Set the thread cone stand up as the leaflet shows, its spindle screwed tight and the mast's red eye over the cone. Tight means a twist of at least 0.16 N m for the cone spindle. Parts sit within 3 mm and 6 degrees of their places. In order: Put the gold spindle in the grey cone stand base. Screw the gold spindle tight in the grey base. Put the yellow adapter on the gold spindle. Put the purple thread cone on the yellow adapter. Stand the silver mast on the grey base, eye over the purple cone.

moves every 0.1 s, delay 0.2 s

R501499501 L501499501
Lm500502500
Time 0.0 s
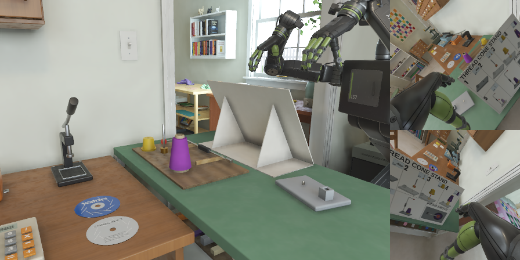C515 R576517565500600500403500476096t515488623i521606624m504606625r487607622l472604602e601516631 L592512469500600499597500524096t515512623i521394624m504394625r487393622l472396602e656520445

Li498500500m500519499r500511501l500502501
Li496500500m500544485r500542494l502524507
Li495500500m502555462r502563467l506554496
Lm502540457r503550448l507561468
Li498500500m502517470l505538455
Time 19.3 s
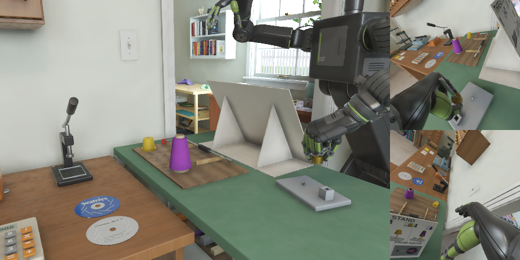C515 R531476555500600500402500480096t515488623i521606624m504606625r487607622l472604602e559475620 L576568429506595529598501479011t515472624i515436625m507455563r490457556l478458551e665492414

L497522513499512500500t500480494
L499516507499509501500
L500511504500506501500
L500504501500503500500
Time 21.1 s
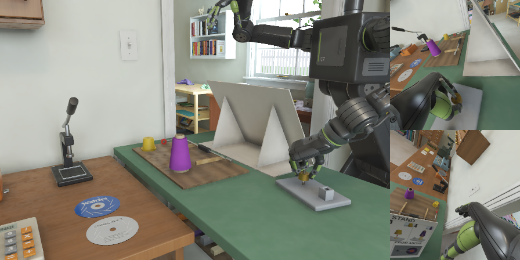C515 R531476555500600500402500480096t515488623i521606624m504606625r487607622l472604602e559475620 L574583438514596525588500452011t514472624i515436625m507455563r490457556l478458551e653500414

L501502502
L500503502
L501503501
L501503501
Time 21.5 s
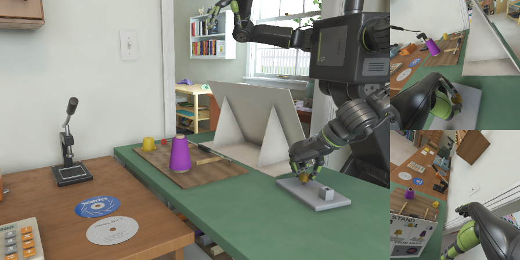C515 R531476555500600500402500480096t515488623i521606624m504606625r487607622l472604602e559475620 L574584439514596526588500452011t514472624i515436625m507455563r490457556l478458551e653501414

L500503501t503480494i503519494
L501503501
hold
L501498501
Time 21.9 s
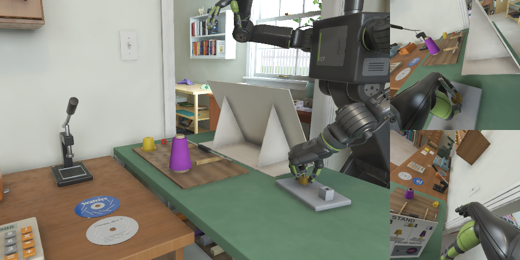C515 R531476555500600500402500480096t515488623i521606624m504606625r487607622l472604602e559475620 L574586439514596526588500452011t514472624i515436625m507455563r490457556l478458551e652502414

hold
hold
L501499501
hold
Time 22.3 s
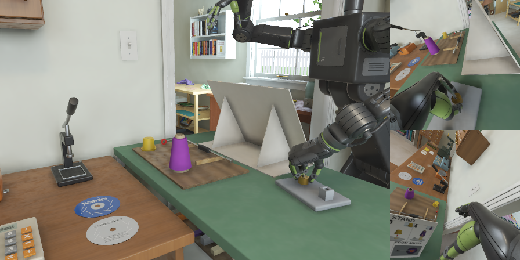C515 R531476555500600500402500480096t515488623i521606624m504606625r487607622l472604602e559475620 L574586439514596526588500452011t515472624i515436625m507455563r490457556l478458551e652502414

hold
Lt503481494i503518494
Lt501491498i501509498
Lt500501500i500499500
Lt500502500i500498500
Lt500503500i500497500
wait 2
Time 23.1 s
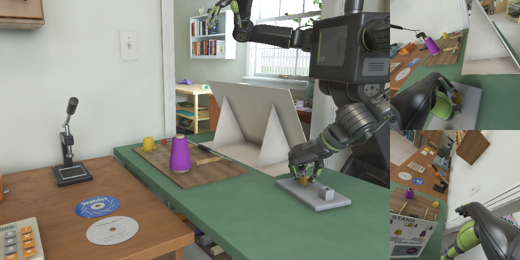C515 R531476555500600500402500480096t515488623i521606624m504606625r487607622l472604602e559475620 L574586439514596526588500452014t515473624i515434625m507455563r490457556l478458551e652502414

Li500499500m500501503r500502502l500501502
Li500499500m500501507r500503504l500501503
L501499501502500498500i500499500m500502507r500502507l501502506
L501500502507500495500l500501504
L501501503510500493500m500501503r500500503
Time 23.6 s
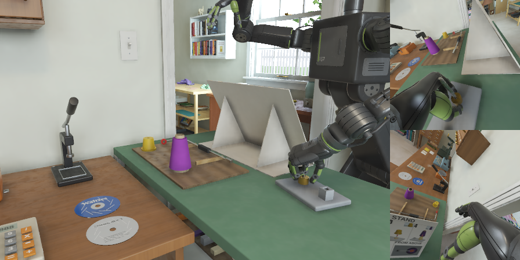C515 R531476555500600500402500480096t515488623i521606624m504606625r487607622l472604602e559475620 L574586439515595526588499452016t515475624i515431626m507457568r490459559l478459553e652502414

L501501503511500493500r500500502l500500502
L501500502511500493500m500500502r500500502
L501500502510500493500r500500502
L496500506507500495500m500499502r500500502l501500501
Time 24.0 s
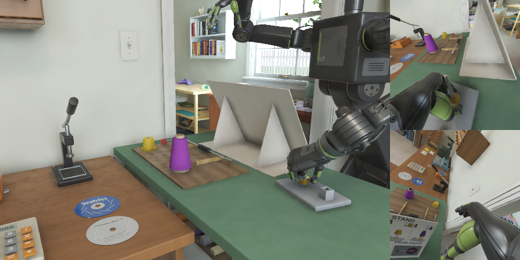C515 R531476555500600500402500480096t515488623i521606624m504606625r487607622l472604602e559475620 L575587440524589540588497452016t515475624i515431626m507458571r490459564l478460557e648505415

L490500512503500497500
L490499506501500499500
L495498492m499499501l500501501
L493497485t500494500
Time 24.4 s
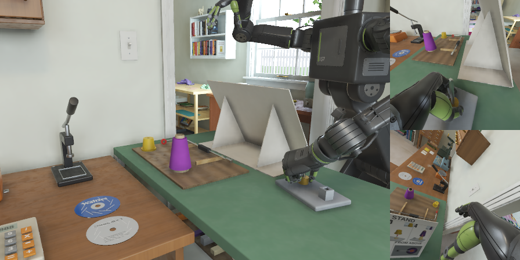C515 R531476555500600500402500480096t515488623i521606624m504606625r487607622l472604602e559475620 L573587443531583547587495451021t515480625i515431626m507457573r490459566l479460559e642509417

L484497485
L493497485t498492499
L517498483t498489498
L526499492t500492499
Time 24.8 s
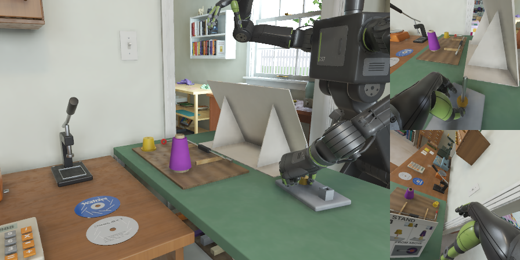C515 R531476555500600500402500480096t515488623i521606624m504606625r487607622l472604602e559475620 L569587437530583547587496452024t515482625i515431626m506457574r490460566l478461559e638511419

L515498509t501500500
L510498518t500503501
L517499519t500503500e513491496
L507500517t500502500i502506499
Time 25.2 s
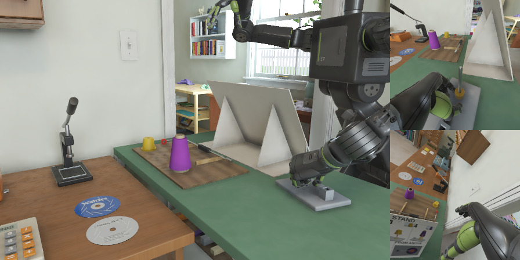C515 R531476555500600500402500480096t515488623i521606624m504606625r487607622l472604602e559475620 L575587434530583547588496452015t515473624i514428626m506457574r490460566l478461559e643509417

L483500518i501509499
L476499509
L487499493i500501500
L491498484i500499500
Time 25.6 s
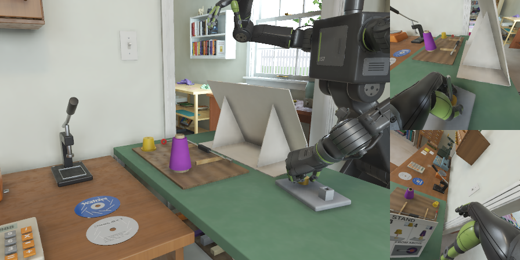C515 R531476555500600500402500480096t515488623i521606624m504606625r487607622l472604602e559475621 L575587442530583547588496452017t515476624i516431625m506457574r490460566l478461559e644508417

L485498485t496496499
L494497486t496494499
L517497484t496491499
L525498492t499494499
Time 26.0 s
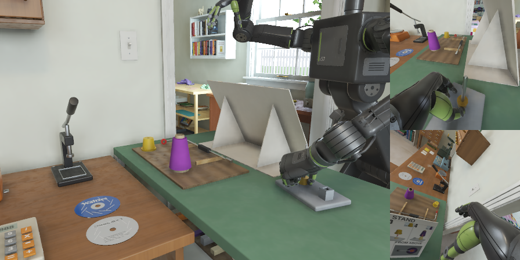C515 R531476555500600500402500480096t515488623i521606624m504606625r487607622l472604602e559475620 L569588437530583547587495452023t516482625i516431625m506456574r490460566l478461559e638511419

L515498509t501499500
L510499518t502501500
L517500519
L507500517i501507499e503495498
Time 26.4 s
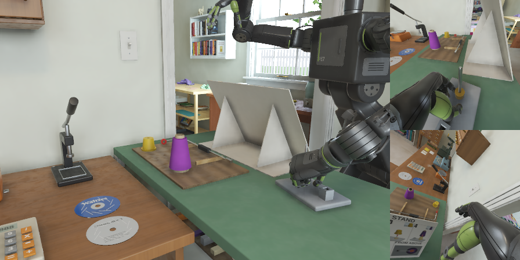C515 R531476555500600501402500480096t515488623i521606624m504606625r487607622l472604602e559475621 L576587435530583547588496452017t514474624i514426626m506456574r490460566l478461559e643509417

L484500518t500501500i501509499
L475499509
L487499493i500501500
L491498484i499499500
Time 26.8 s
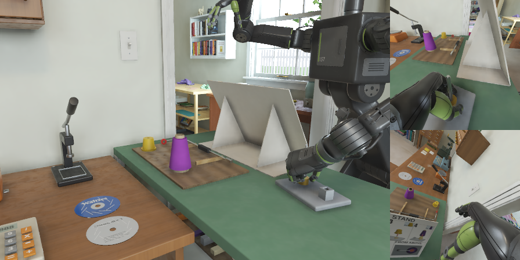C515 R532476555500600500402500480096t515488623i521606624m504606625r487607622l472604602e559475620 L576587442530583547587496452016t515475624i515431625m506457574r490460566l478461559e644508417

L485497485t496496500
L494497486t496494499
L517498484t497491499
L526499492
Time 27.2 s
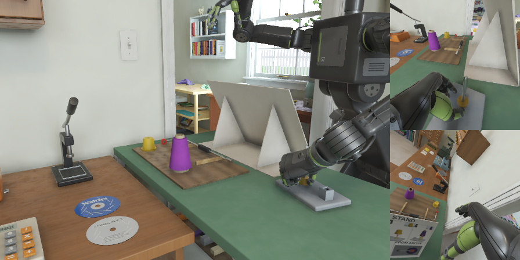C515 R531476555500600500402500480096t515488623i521606624m504606625r487607622l472604602e559475620 L570588437531583547587495452023t516482625i515431625m506457574r490460566l478461559e638511419

L515498509t501500500
L510498518
L517499519i501503500
L511500514i502507500
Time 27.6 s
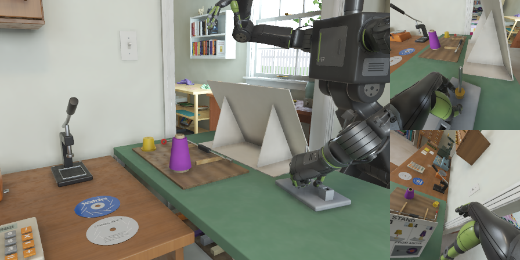C515 R531476555500600501402500480096t515488623i521606624m504606625r487607622l472604602e559475620 L575587435529583547588496452018t514475624i514427625m506456574r490460566l478461559e643509417

L495500509i502510499
L488500505i501509499
L492499502i500504499
Li499499500
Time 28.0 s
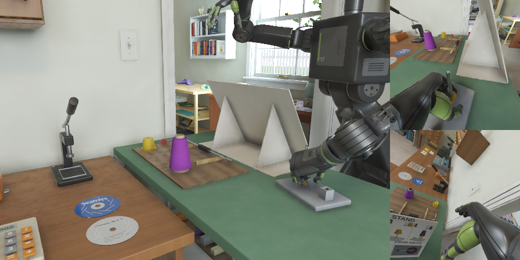C515 R531476555500600500402500480096t515488623i521606624m504606625r487607622l472604602e559475621 L577587440530583547587496452016t515475624i516431625m506456574r490460566l478461559e646508416

hold
hold
hold
L494498508
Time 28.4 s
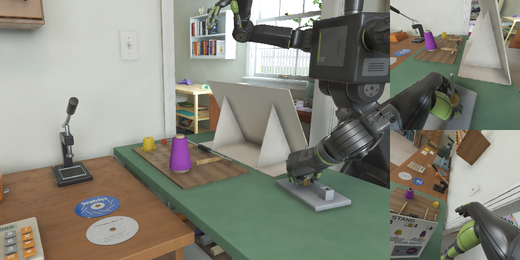C515 R531476555500600500402500480096t515488623i521606624m504606625r487607622l472604602e559475620 L575587440530583547587496452016t515475624i515431625m506456574r490460566l478461559e644509417

L488498512e488499502
L491498502e489500502
L496498487
L491498484t498495499
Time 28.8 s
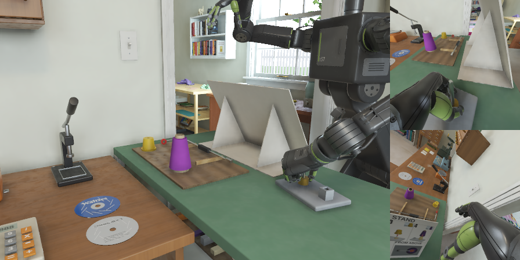C515 R531476555500600500402500480096t515488623i521606624m504606625r487607622l472604602e559475620 L573587443531583547587495451021t516480625i515431625m506456574r490460566l478461559e642509417

L486497486t496494499
L502497485t496491499
L523498485t498490499
L523499499t500496499
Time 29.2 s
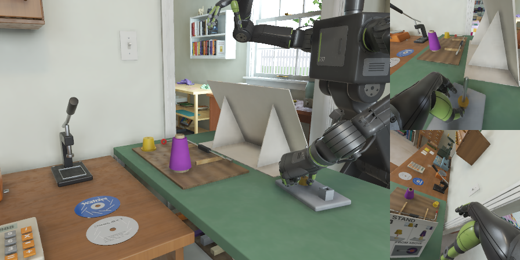C515 R531476555500600500402500480096t515488623i521606624m504606625r487607622l472604602e559475620 L569587436530583547587496452021t514480625i515431625m506456574r490460566l478461559e638511419

L511498514t501501500
L513499520
L516500518
L498500517t501502500i502508499
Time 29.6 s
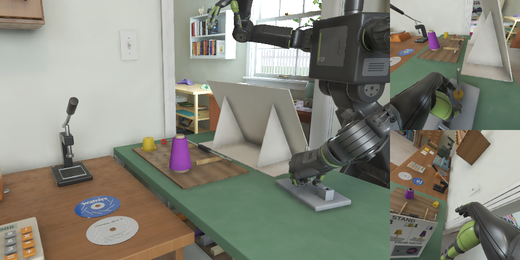C515 R531476555500600500402500480096t515488623i521606624m504606625r487607622l472604602e559475620 L576587437530583547588496452018t514474624i514426626m506456574r490460566l478461559e644509417

L478499516i501509499
L479498504t500501500i500503500
L491499489i499500500
L489498484t498497500i500498500e484502504
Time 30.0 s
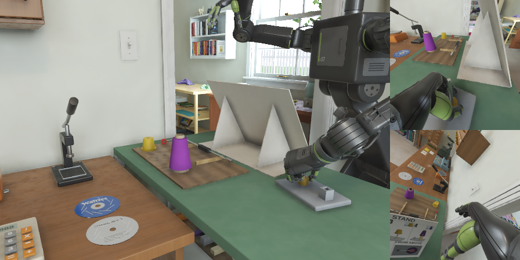C515 R532476555500600500402500480096t515488623i521606624m504606625r487607622l472604602e559475620 L573587443530583547587496451018t516478624i515432625m506457574r490460566l478461559e644509417

L485498485t496495499i500499500
L502497485t496492499
L523498486t497490499
L523498498t500496500
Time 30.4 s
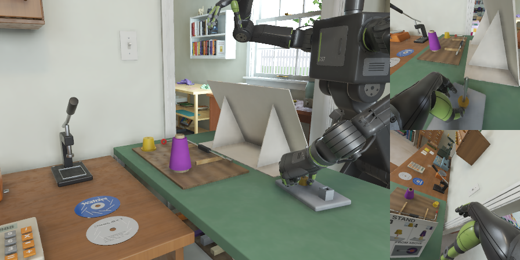C515 R531476555500600500402500480096t515488623i521606624m504606625r487607622l472604602e559475620 L569587436530583547587496452021t515480625i515431625m506456574r490460566l478461559e638511419

L511498514t501500500
L513499520t501502500
L516500518t501502500i501506499
L498500517i501509499
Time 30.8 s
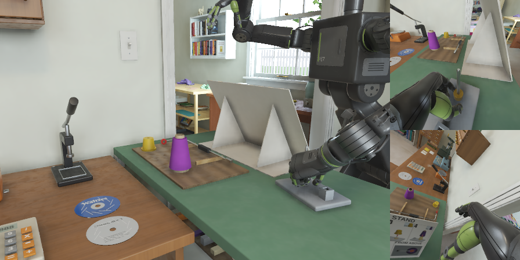C515 R531476555500600501402500480096t515488623i521606624m504606625r487607622l472604602e559475620 L576587437530583547588496452018t514474624i514425626m506456574r490460566l478461559e644509417

L477499516i501509499
L478498504i500504500
L490499489i500499500
L489498484
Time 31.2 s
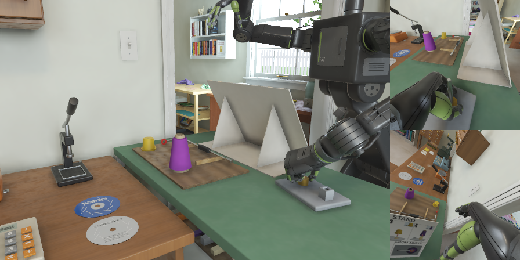C515 R532476555500600500402500480096t515488623i521606624m504606625r487607622l472604602e559475620 L575587442530583547587496452016t515475624i515432625m506457574r490460566l478461559e644509417

L486498486t496495499
L502497485t495492499
L523498486t497490499e514492495
L523499499t500496499
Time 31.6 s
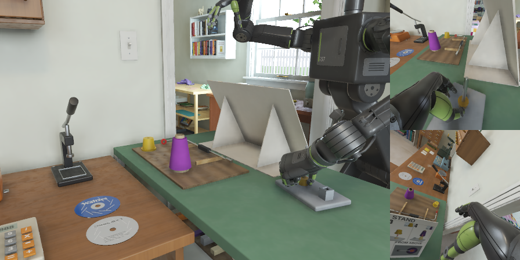C515 R531476555500600500402500480096t515488623i521606624m504606625r487607622l472604602e559475620 L570587436530583547587496452021t515480625i515431625m506456574r490460566l478461559e638512419

L511498514t501500500
L513499519t501502500
L516500518i501506500
L498500518i501509500
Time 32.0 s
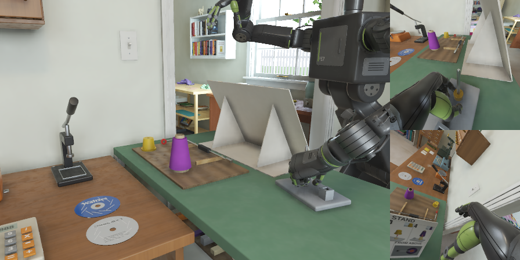C515 R531476555500600500402500480096t515488623i521606624m504606625r487607622l472604602e559475621 L576587437530583547588496452018t514474624i514425626m506456574r490460566l478461559e644509417

L477499516i501509499
L478498504i500504499
L490499489i500499500
L489498484
